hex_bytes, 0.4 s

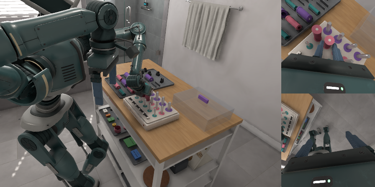R -89 283 463, 0 100 0, -18 0 -98, 110. L 62 561 895, 36 70 61, 87 -1 -50, 28. Base. Camera 662, 2 53 85, 100 -5 0

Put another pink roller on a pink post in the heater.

8008008008008008000007F880380B7FB8127FD9BE800800800
